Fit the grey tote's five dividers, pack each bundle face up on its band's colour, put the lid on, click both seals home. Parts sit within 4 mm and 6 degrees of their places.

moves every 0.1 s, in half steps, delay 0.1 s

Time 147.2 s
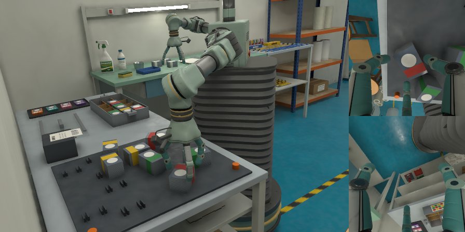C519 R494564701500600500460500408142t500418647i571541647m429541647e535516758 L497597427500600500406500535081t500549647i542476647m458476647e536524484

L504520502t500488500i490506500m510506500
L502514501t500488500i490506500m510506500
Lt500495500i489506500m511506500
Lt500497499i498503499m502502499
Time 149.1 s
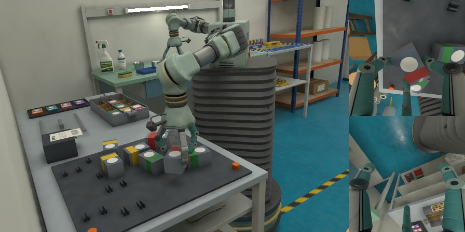C519 R494564701500600500460500408142t500418647i571541647m429541647e535516758 L493587435500600500405500531062t500543646i532481646m468481646e542517484

L430470631500482500500e514490502
L428482632499480502500e500498500
L430490633499480502500
L429494635501478503500
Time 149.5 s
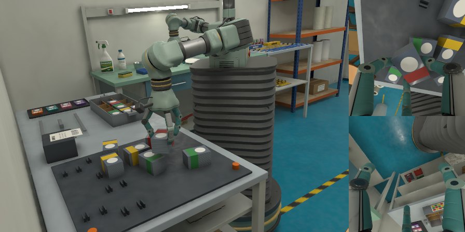C519 R494564701500600500460500408142t500418647i571541647m429541647e534516758 L483582454500600500403500522062t500543646i532481646m468481646e546514485

L429496635502478501500
L429496635502478501500
L429496635502476501500
L429496635502476501500
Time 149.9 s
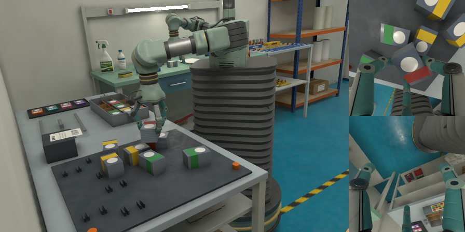C519 R494564701500600500460500408142t500418647i571541647m429541647e534516758 L472582474500600500401500511062t500543646i532481646m468481646e541515485

L429496635500476500500e424532502
L429496635500476500500e416540505
L429494635500476500500
L427494634502476501500
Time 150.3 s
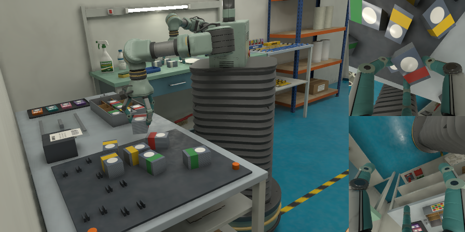C519 R494564701500600500460500408142t500418647i571541647m429541647e534516758 L461582495500600500400500499062t500543646i532481646m468481646e531519485

L429494635502476501500
L429496635501476503500
L429496635499476502500
L429496635499476502500
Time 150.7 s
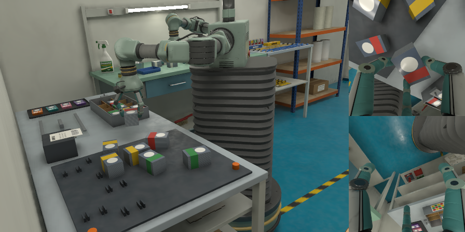C519 R494564701500600500460500408142t500418647i571541647m429541647e534516758 L450582516500600500401500486062t500543646i532481646m468481646e515526488

L429496635500476500500
L429494635502476501500
L429496635502476501500
L429494635501478503500
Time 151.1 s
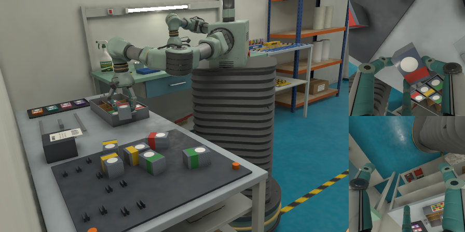C519 R494564701500600500460500408142t500418647i571541647m429541647e534516758 L439582536500600500404500473062t500543646i532481646m468481646e497533497

L430496633499478502500
L430494633499480502500
L430496633499480502500e397508609
L429494635499480502500e403496614
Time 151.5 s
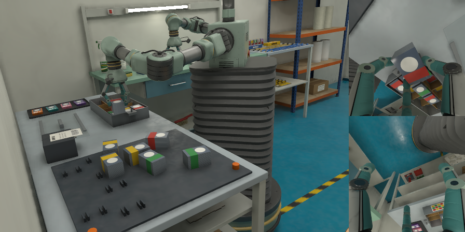C519 R494564701500600500460500408142t500418647i571541647m429541647e534516758 L428582556500600500407500462062t500543646i532481646m468481646e480538511

L429494635499482502500e410488619
L430496633500484500500e415484626
L434500624501486503500e426484622
L442506610501488503500
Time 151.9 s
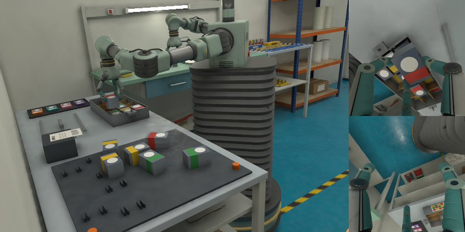C519 R494564701500600500460500408142t500418647i571541647m429541647e534516758 L417582577500600499412499453062t500543646i532481646m468481646e466537528

L458516582501490503500
L473526554
L487522527
hold
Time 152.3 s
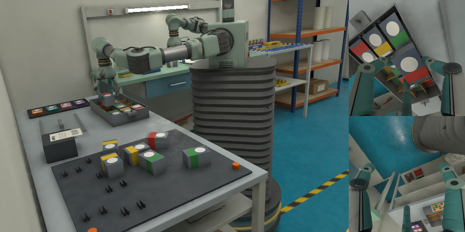C519 R494564702500600500460500408142t500418647i571541647m429541647e535516758 L409584592499600500415499448062t500543646i532481646m468481646e459537542

hold
hold
hold
L504502502500498500500
L505506503499498502500
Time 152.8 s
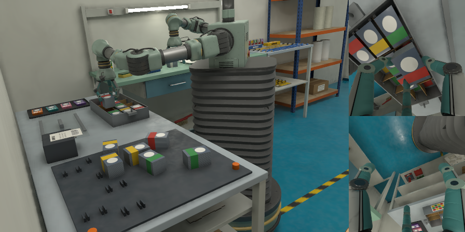C519 R494564702500600500460500408142t500418647i571541647m429541647e535516758 L408586593499600500415499448062t500543646i532481646m468481646e458538544

L505516503
L505524503
L504530500
L504532500
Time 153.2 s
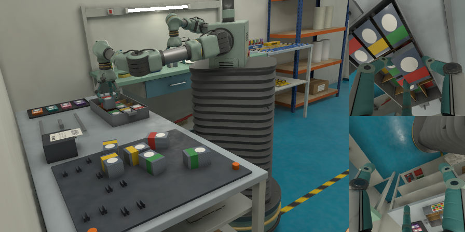C519 R494564702500600500460500408142t500418647i571541647m429541647e535516758 L409589594498600500415498447062t500543646i532481646m468481646e459540544

L503530499
L503526499t500492499i499505499m502505499
L504520500t500497500i500502500m500502500
L504512502t500501500i501500500m499500500
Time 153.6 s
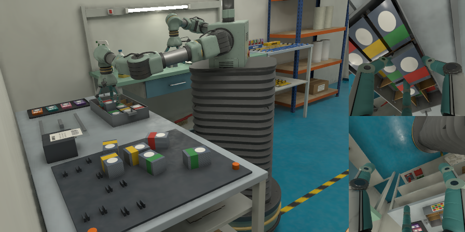C519 R494564702500600500460500408142t500418647i571541647m429541647e535516758 L409594594498600500415498447063t500544647i532481646m468481646e459543544

Lt500502500i502499500m498499500
Lt500503500i503498500m497498500
Li505497500m495497500
Lt500500499i506497500m494497500
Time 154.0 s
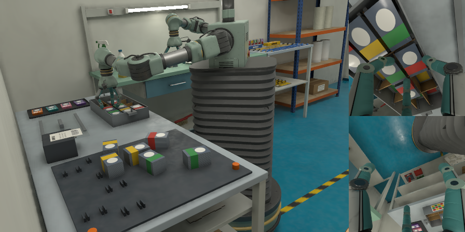C519 R494564702500600500460500408142t500418647i571541647m429541647e535516758 L409596594498600500415498447067t500546647i534480646m466480646e459544544

Lt500499499
Lt500499500
L503494497
L505480494500502500500
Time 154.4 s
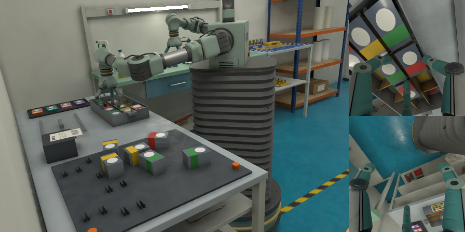C519 R494564702500600500460500408142t500418647i571541647m429541647e535516758 L409596594498600500415498447075t500546646i539477646m461477646e459544544

L510466483500506500500i501499500
L521456455500514500500
L533458425500522500500
L545470393500532500500
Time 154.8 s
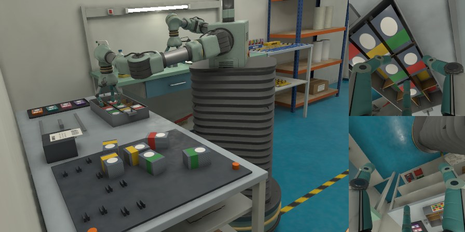C519 R494564702500600500460499408142t500418647i571541647m429541647e535516758 L410592591498600499413498450076t500546647i540477646m461477646e460542542

L554482373501538498500t500501500i501500500m498499500
L559492362501544498500
L561496359499546497500
L561498359498550499500
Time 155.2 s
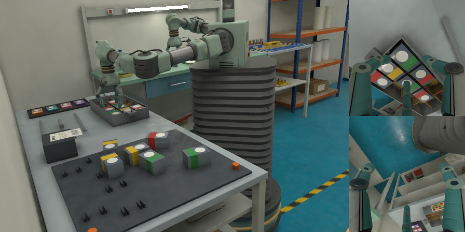C519 R494564701500600500460500408142t500418647i571541647m429541647e535516758 L417589572498600500405499468078t500547647i540477646m459477646e468539525

L560498360498552499500t500501500i501499500
L560498365500552500500
L559496369500552500500
L557496372501552498500
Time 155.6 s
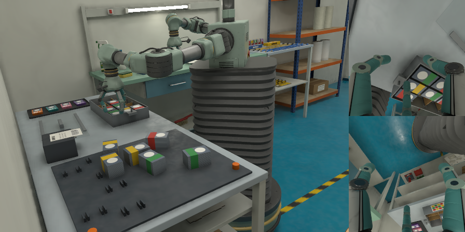C519 R494564701500600500460500408142t500418647i571541647m429541647e535516758 L426589550499600500400499495079t500548647i541476646m459476646e481536509

L554496373501554498500
L554496373498554499500
L554498373498554499500t500501500i501500500m499499500
L556496374500554500500
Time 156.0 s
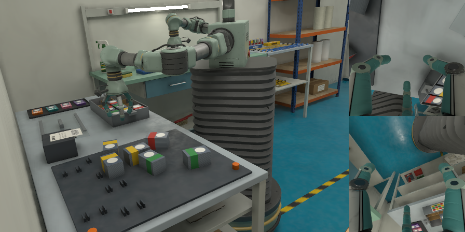C519 R494564701500600500460500408142t500418647i571541647m429541647e534516758 L434589530499600500403499523079t500548647i541476646m459476646e495533498

L557496372500552500500
L558496370500552500500
L558496366498552499500
L559496364498554499500
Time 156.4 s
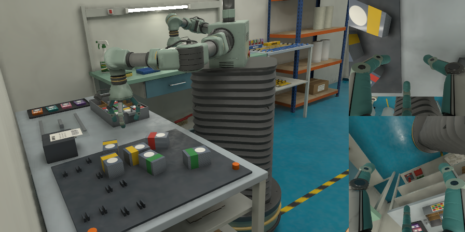C519 R494564701500600500460500408142t500418647i571541647m429541647e534516758 L442589510500600501413499549081t500549647i542476646m458476646e508529491

L560496360498552499500
L561496359500550500500
L562498361500546500500
L559500369499542502500
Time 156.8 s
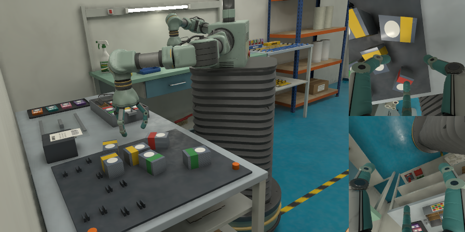C519 R494564701500600500460500408142t500418647i571541647m429541647e534516758 L450589489500600501429500570081t500549647i542476646m458476646e519526487

L553506381497534501500
L539516410497526501500
L528526440498518499500
L514522469
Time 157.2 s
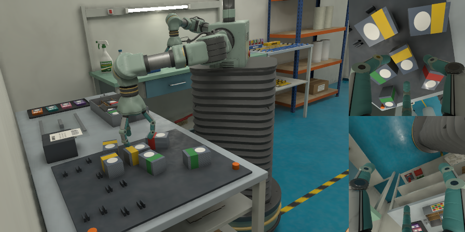C519 R494564701500600500460500408142t500418647i571541647m429541647e535516758 L457591471500600500443500582081t500549647i542476646m458476646e526524486

L509514486
hold
hold
hold
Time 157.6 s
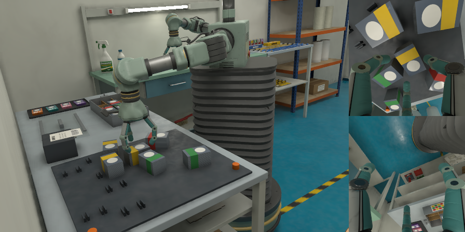C519 R494564701500600500460500408142t500418647i571541647m429541647e535516758 L458594468500600500445500584081t500549647i542476646m458476646e525524486

hold
hold
L501496503
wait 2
L503504503
L503512503501500503500
L503522503
L502528501
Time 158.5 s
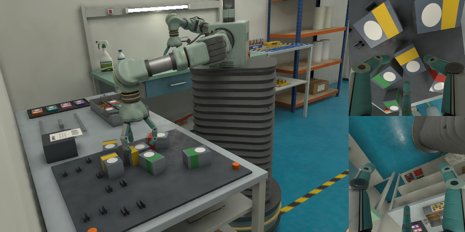C519 R494564701500600500460500408142t500418647i571541647m429541647e535516758 L458595468500600500445500584081t500549647i542476646m458476646e525524486

L504530502500500500500
L502528501t500496500i496502500m504502500
L502520501t500488500i490506500m510506500
L502512501t500488500i490506500
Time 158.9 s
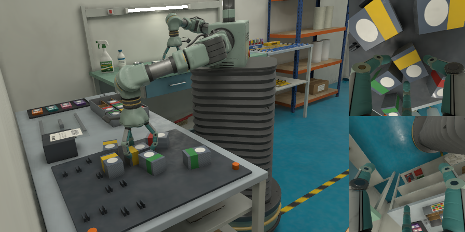C519 R494564701500600500460500408142t500418647i571541647m429541647e535516758 L458600468500600500445500584076t500546647i540477646m460477646e525525486

Li490506500m510506500
L504502502t500497499i499502500m501502500
Lt500494498i497505499m503505499
Lt500490497i493508497m506508497
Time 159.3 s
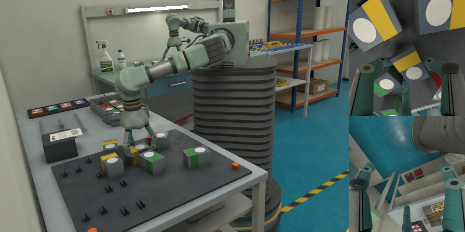C519 R494564701500600500460500408142t500418647i571541647m429541647e535516758 L458601468500600500445500584065t500542647i533479647m467479646e525525486

Lm506508498
Li495507498
Lt500491499i496508499m504508499
hold
L501494503
L501480503
L500458504
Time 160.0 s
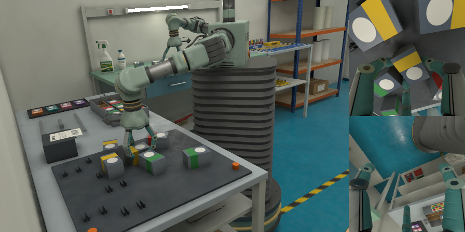C519 R494564701500600500460500408142t500418647i571541647m429541647e534516758 L458601468500600500445500584062t500542646i532480646m468480646e525525486

L498430519500494500500i497508499m503508499
L495410540499486502500e512494497
L489406576500476500500
L482416604500468500500t500489498i498508499m502507499
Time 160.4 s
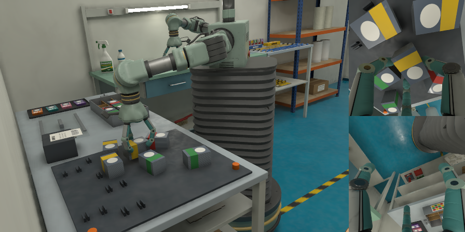C519 R494564701500600500460500408142t500418647i571541647m429541647e535516758 L457594470500600500444500583062t500543647i532481646m468481646e526524486

L478436629500464500500
L474454642500460500500
L473470648500456500500
L474482651500452500500
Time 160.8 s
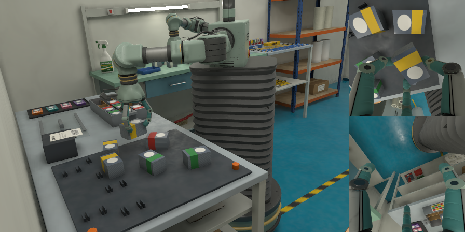C519 R494564701500600500460500408142t500418647i571541647m429541647e535516758 L454583487500600500430500571063t500543647i532481646m468481646e525523486

L475490654502450501500i499508499m501508499
L475494654502448501500
L474496651502448501500
L475496649500448500500
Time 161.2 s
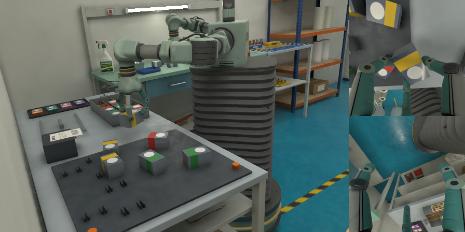C519 R494564701500600500460500408142t500418647i571541647m429541647e534516758 L450581511500600500414500552063t500543647i532481646m468481646e517526488

L473496648500448500500
L476496647500446500500
L476494647502446501500
L476494647502446501500e392524562
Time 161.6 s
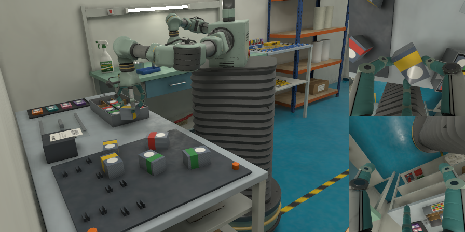C519 R494564701500600500460500408142t500418647i571541647m429541647e534516758 L446581533500600499404500526063t500543647i532482646m468481646e504530493

L473496648502446501500e389520572
L472496650502448501500e386520584
L474496651502448501500e388524594
L473496653499448502500
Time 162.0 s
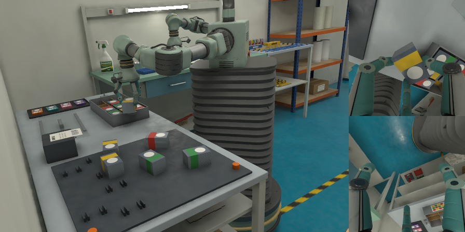C519 R494564701500600500460500408142t500418647i571541647m429541647e534516758 L442581556500600500400500498063t500543647i532482646m468481646e488533503

L475494654500450500500
L475496654500452500500
L473496653502456501500
L474496651501458503500
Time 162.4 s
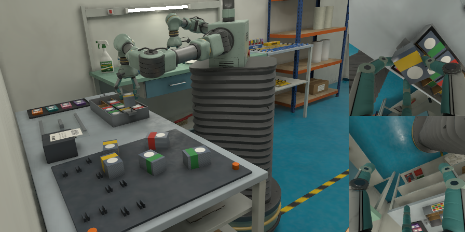C519 R494564701500600500460500408142t500418647i571541647m429541647e534516758 L438581579500600500404500472063t500543647i532482646m468481646e472537519

L476500641501464503500e429504624
L479506627499468502500
L485518594500478500500
L491526562500484500500
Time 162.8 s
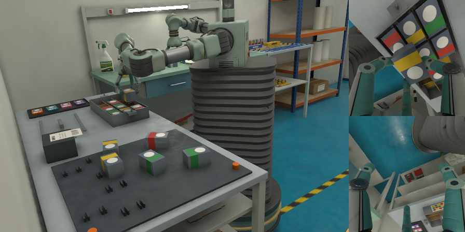C519 R494564702500600500460500408142t500418647i571541647m429541647e534516758 L434582601499600500412499453063t500543647i532482646m468481646e461538538

L496524531
hold
hold
hold
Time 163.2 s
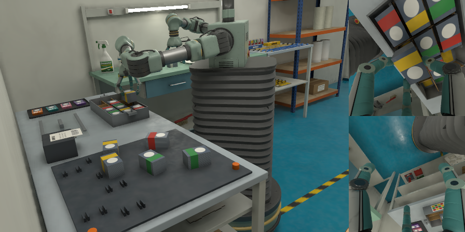C519 R494564702500600500460500408142t500418647i571541647m429541647e535516758 L433586609500600499415499447063t500543647i532482646m468481646e458541545

hold
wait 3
L502496496
hold
hold
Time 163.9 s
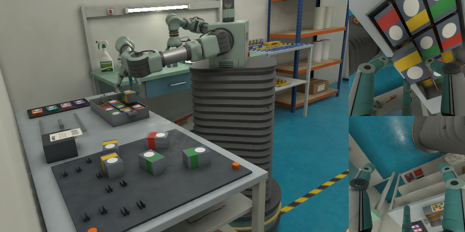C519 R494564702500600500460500408142t500418647i571541647m429541647e535516758 L433586609499600500415499447063t500543647i532482646m468481646e458541545

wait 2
L506500501499500502500
L508506502498498504500
L508518502
L505526503
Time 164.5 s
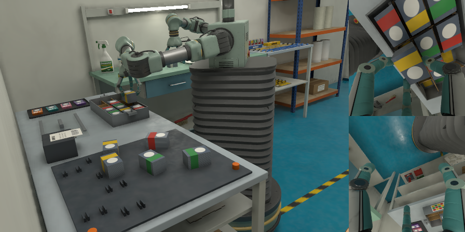C519 R494564702500600500460500408142t500418647i571541647m429541647e535516758 L433586609499600499415499447063t500543647i532482646m468481646e458541545

L504530502499500502500
L502530501
L503528499
L503528499t500492498i498505499m501505499
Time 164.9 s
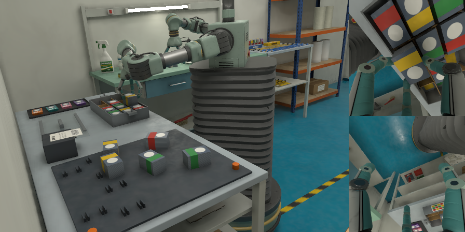C519 R494564702500600500460500408142t500418647i571541647m429541647e535516758 L434591610498600499416498446063t500543647i532482646m468481646e459544545

L503522499t500497500i500502500m500502500
L503512499t500501500i501500500m499500500
L504504500t500502500i502499500m498499500
Lt500503500i503498500m497498500
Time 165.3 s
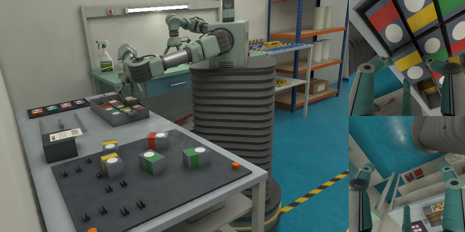C519 R494564702500600500460500408142t500418647i571541647m429541647e535516758 L434595610498600499416497446064t500545647i532481646m468481646e459547545

Lt500503500i506496500m494497500
Lt500500499i506497500m494497500
hold
Lt500499500
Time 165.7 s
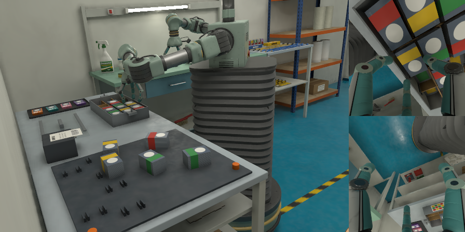C519 R494564702500600500460499408142t500418647i571541647m429541647e535516758 L434595610498600499416497446074t500548647i538478646m463478646e459547545

L501496498i501499500
L503482495
L506468483
L514458456
